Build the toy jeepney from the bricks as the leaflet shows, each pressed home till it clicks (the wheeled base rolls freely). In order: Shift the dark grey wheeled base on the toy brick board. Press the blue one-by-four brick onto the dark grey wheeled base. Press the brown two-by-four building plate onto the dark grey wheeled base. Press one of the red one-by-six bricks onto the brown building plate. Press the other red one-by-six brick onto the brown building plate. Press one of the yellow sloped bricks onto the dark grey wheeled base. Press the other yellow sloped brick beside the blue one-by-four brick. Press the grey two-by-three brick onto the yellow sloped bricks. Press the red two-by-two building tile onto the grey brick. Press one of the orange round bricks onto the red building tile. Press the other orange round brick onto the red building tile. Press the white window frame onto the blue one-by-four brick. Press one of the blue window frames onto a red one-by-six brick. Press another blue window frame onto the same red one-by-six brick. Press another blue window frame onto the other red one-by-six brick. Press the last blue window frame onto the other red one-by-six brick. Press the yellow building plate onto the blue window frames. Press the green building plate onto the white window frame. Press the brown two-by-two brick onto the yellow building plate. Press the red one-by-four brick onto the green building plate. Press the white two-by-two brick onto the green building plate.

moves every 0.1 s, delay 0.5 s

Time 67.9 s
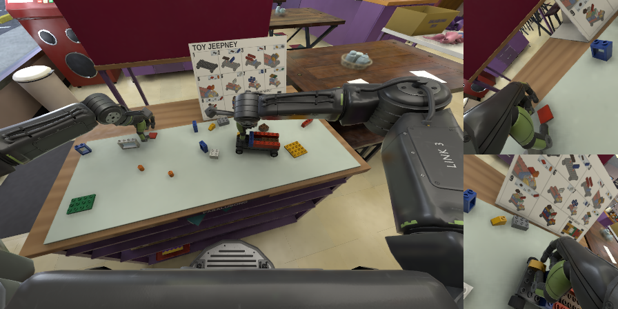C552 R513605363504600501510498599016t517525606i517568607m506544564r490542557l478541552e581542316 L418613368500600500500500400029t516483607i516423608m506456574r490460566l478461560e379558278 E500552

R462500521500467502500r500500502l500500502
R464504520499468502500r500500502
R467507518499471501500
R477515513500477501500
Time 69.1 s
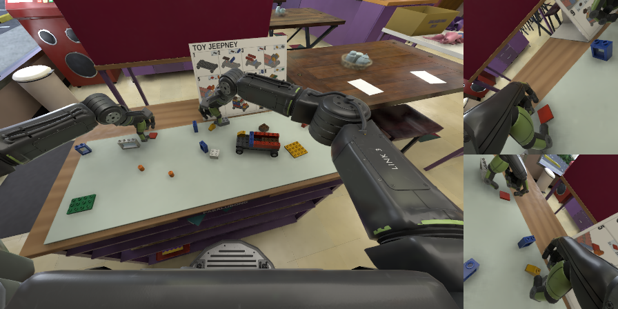C552 R481608381501600500422501562022t517521607i517573607m506544574r490540566l478539559e559555320 L418613368500600500500500400029t516483607i516423608m506456574r490460566l478461560e380558278 E500552

R503508503
R502509501t500507500i500497500
R501507500t500500498i500500498m500500499r500500499l500500499
R501504499t500496500i500497500m500500501r499500500l501500500
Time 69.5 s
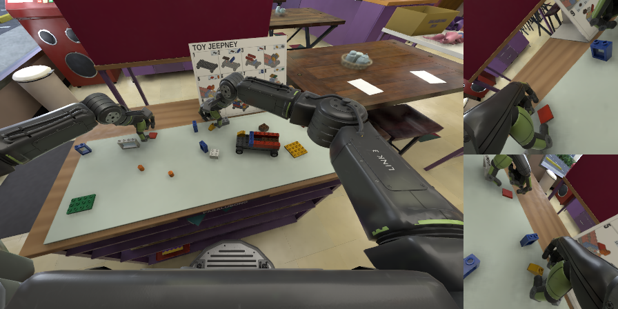C552 R481610381500600500421500561022t517521607i517573607m506544574r490540566l478539559e559556320 L418613368500600500500500400029t516483607i516423608m506456574r490460566l478461560e380558278 E500552

Rt500499500
Rt500502501m500500501
R501499499t500504500
Rt500501499i500498499m500500499r501500500
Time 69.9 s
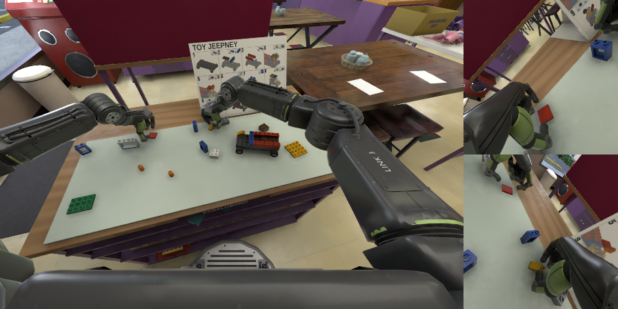C552 R481614382500600500421500561009t517531607i517565607m506544574r490540566l478539559e558559319 L418613368500600500500500400029t516483607i516423608m506456574r490460566l478461560e380558278 E500552

Rt501503498i501495498m500500497r501500498l500500498
Rt501505497i501493496r500500497
Ri501494498m500500497l501500497
Rm500500497r500500497
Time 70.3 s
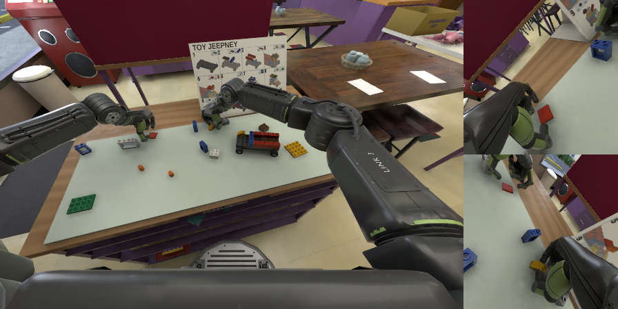C552 R481615382500600500421500561006t517531607i518561608m507544575r489540566l479539559e558559319 L418613368500600500500500400029t516483607i516423608m506456574r490460566l478461560e380558278 E500552

Rt500503499i501496499m500500497r500500497l501500498
Rt500502499m500500497l500500498
Rt499501500i500497499m500500497r500500497l500500498
Rt499500500i500498499r500501498l500501499
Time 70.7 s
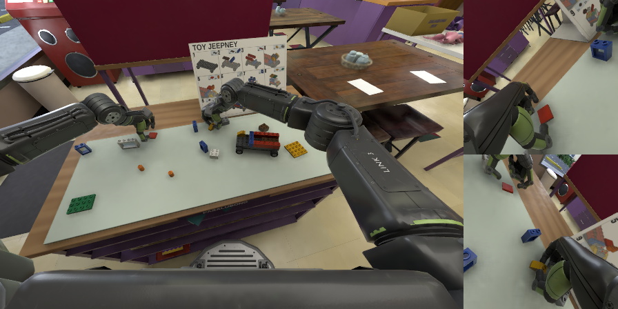C552 R481615382500600500421500561004t518532606i518559607m507544571r490540564l479539557e558559319 L418613368500600500500500400029t516483607i516423608m506456574r490460566l478461560e380558278 E500552

Rm500500501r500501500
Rt500499500l500500501
Ri500499499m500500503r500500502l500499502
R501493499500501500500t501502498i501497498r500500502l500499502
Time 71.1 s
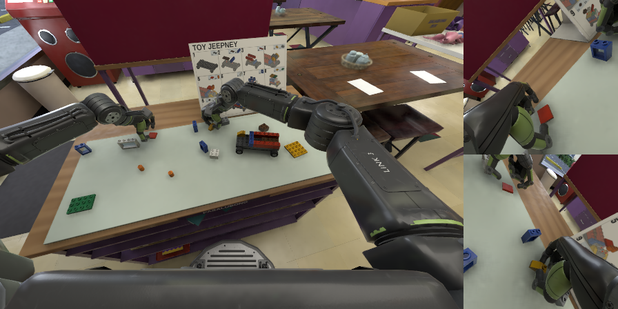C552 R481615382500600500421500561004t518533606i519559608m507544568r490540561l479540555e558559319 L418613368500600500500500400029t516483607i516423608m506456574r490460566l478461560e380558278 E500552

R501484499500502500500t501505497i501495497m499500500r500501500l501500500
R502472498501506500500t500506497i501494497m500500497r500501497l501501498
R504461496501513500500i501493497
R513463486500520500500m500500497l500500498
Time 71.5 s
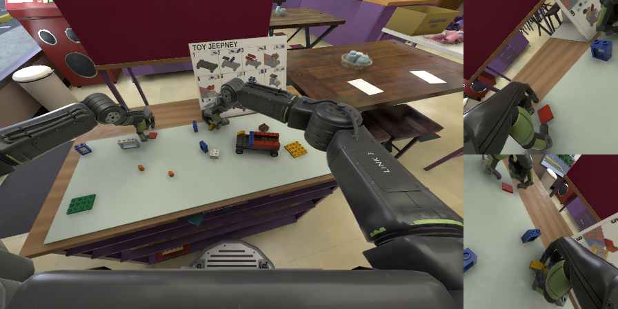C552 R481615382500600500421500561005t517532607i518559608m507544568r490541561l479540555e558559319 L418613368500600500500500400029t516483607i516423608m506456574r490460566l478461560e380558278 E500552

R526473473501526500500m500500497r499501497l500500498e535477496
R535483465501530501500
R538491461501532501500
R539497459500532500500m500501498r500501498l500501499
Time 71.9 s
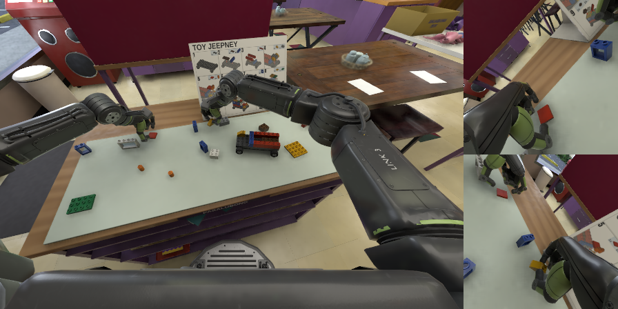C552 R482606382500600501426500567004t518533606i518559608m506544568r490541560l479540555e559555319 L418613368500600500500500400029t516483607i516423608m506456574r490460566l478461560e380558278 E500552

R538499460500531500500
R534502465500527500500
R527510472499521500500e508500497
R518517481499514499500e504502499
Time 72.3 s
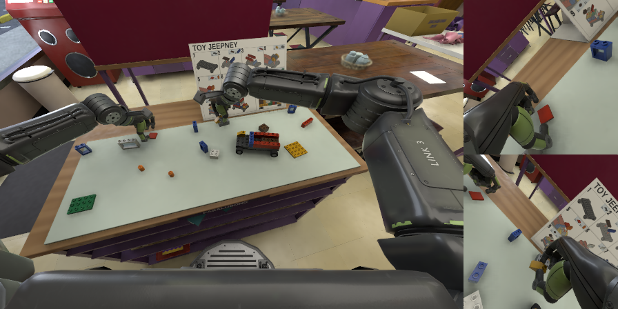C552 R495596368500600502463498593004t518533606i518559608m506544564r490542557l479540552e576543317 L418613368500600500500500400029t516483607i516423608m506456574r490460566l478461560e379558278 E500552

R508519491499507499500
R502515497499503500500
hold
hold
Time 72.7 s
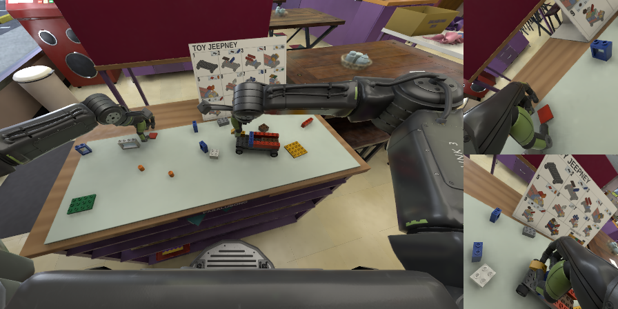C552 R508597354500600502499498600004t518533606i518559608m506545563r490543556l478541551e583542315 L418613368500600500500500400029t516483607i516423608m506456574r490460566l478461560e379558278 E500552

hold
R501503499501500499500
R501506499502500499500
R501506498
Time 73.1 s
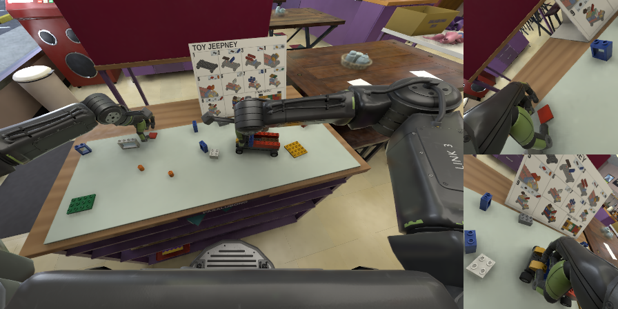C552 R512604351500600501510499600004t518533606i518559608m506545563r490543556l478541551e584544315 L418613368500600500500500400029t516483607i516423608m506456574r490460566l478461560e379558278 E500552

R501504499501500500500
hold
hold
hold
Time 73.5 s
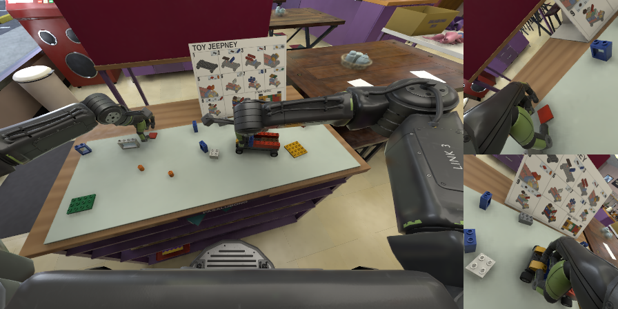C552 R512605351501600503510497599004t518533606i518559608m506545563r490543556l478541551e584545315 L418613368500600500500500400029t516483607i516423608m506456574r490460566l478461560e379558278 E500552

hold
hold
R501500499
hold
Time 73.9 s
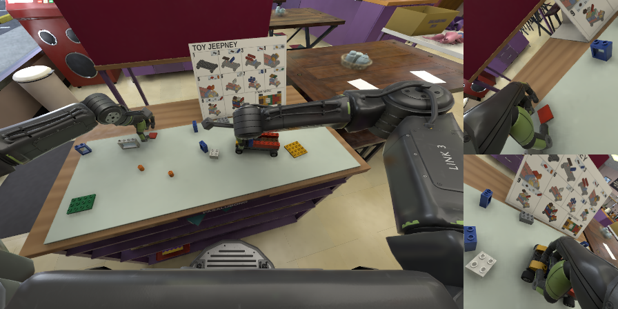C552 R512607351502600504510496599004t518533606i518559608m506545563r490543556l478541551e583545315 L418613368500600500500500400029t516483607i516423608m506456574r490460566l478461560e379558278 E500552

hold
R501502499
R502504499499500500500
R502505499
R501506499499500499500
hold
R501504499499500500500
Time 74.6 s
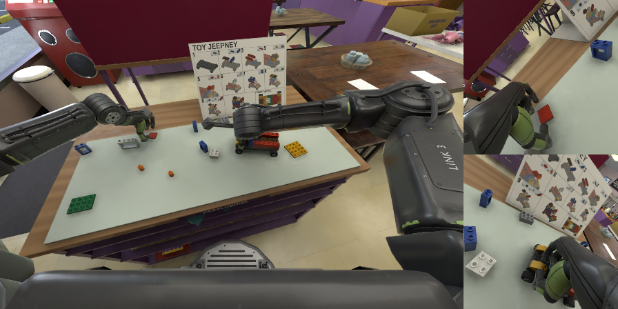C552 R512607351502600504510496599004t518533606i518559608m506545563r490543556l478541551e584546316 L418613368500600500500500400029t516483607i516423608m506456574r490460566l478461560e379558278 E500552

hold
hold
hold
R502502499t500503499i501494498
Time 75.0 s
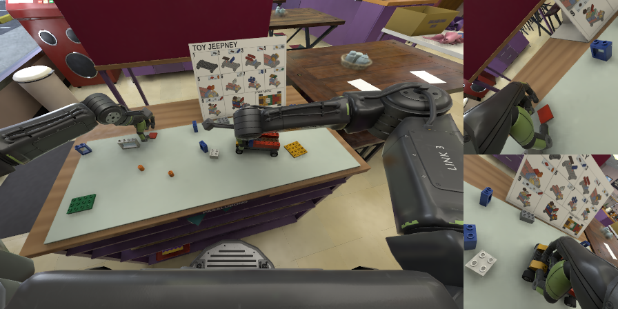C552 R512608351502600503510497599004t518533606i518560608m506545563r490543556l478541551e583546316 L418613368500600500500500400029t516483607i516423608m506456574r490460566l478461560e379558278 E500552

R501500500t500501499i500498499
R501499500t500499500i500501500
R501497500t500496502i500503500
R501488500500499500500t500494501i500505500
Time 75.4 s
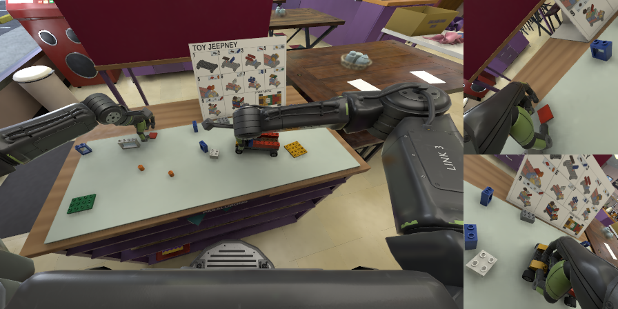C552 R512608351502600502509498600004t518533606i518560608m506545563r490543556l478541551e583546316 L418613369500600500500500400029t516483607i516423608m506456574r490460566l478461560e380558278 E500552

R499479503500498500500t499492500i499508500m500499505r500498504l500499502
R492479517500494500500t500496499i499506500m500498507r500499504l500498505
R483484533500488500500m500499509r500498507l500499504e489493503
R477491547499482500500t500501500m500500506e483497505
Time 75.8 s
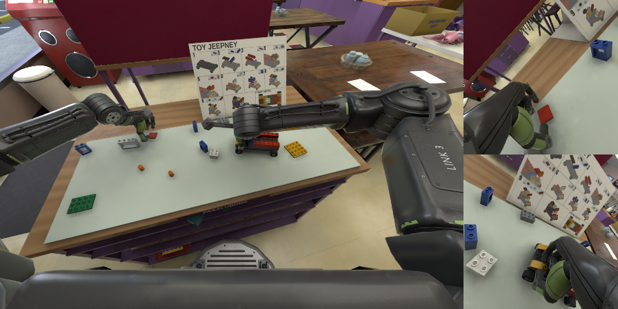C552 R512608351502600502509498600005t518533606i518560607m506545563r490543556l478541551e583546316 L418613368500600500500500400029t516483607i516423608m506456574r490460566l478461560e380558278 E500552

R473497555499478501500m500501504r500500503l501500502
R473501555499477501500r500500502
R475504551500479501500m500500502r500500502
R481514538500483501500r500500502l500500502 L501498499
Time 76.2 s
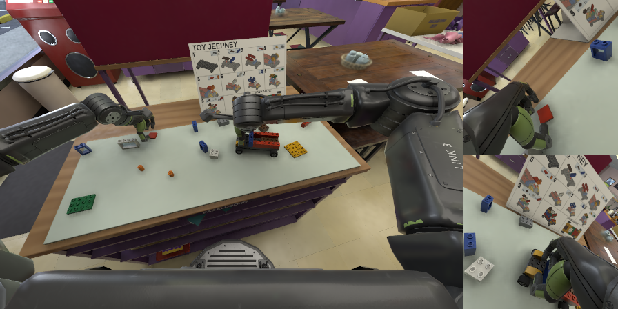C552 R510601355502600502505498600016t517525606i517567608m506543567r490541559l478540553e583543316 L418613368500600500500500400029t516483607i516423608m506456574r490460566l478461560e379558278 E500552

R488523524500487501500r500500502
R495524511501493501500
R499519502501497501500l500500501
R501510499
